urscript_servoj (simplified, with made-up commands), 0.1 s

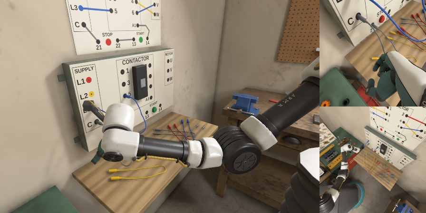R joints 41 3 65 -26 -89 122, 632 -347 159, 59 7 -81, -35 -87 -33, 11, tips 18 28 106, 18 65 108, 6 43 74, -10 40 66, -21 39 59. Torso joints 448. Base. Camera 504 130 549, -15 -90 -41, -99 17 -2
servoj([0.7240, 0.0487, 1.1279, -0.4463, -1.5449, 2.1344])
rq_move(226)
set_thumb([0.018, 0.028, 0.106])
set_index([0.018, 0.065, 0.108])
set_middle([0.006, 0.043, 0.074])
set_ring([-0.010, 0.040, 0.066])
set_little([-0.021, 0.039, 0.059])
set_torso([0.448])
set_base([0.000, 0.000, 0.0000])

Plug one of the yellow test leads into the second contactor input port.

servoj([0.6320, 0.0533, 1.0620, -0.5490, -1.3903, 2.0803])
rq_move(227)
set_thumb([0.017, 0.029, 0.107])
set_index([0.018, 0.066, 0.108])
set_middle([0.006, 0.043, 0.075])
set_ring([-0.010, 0.040, 0.065])
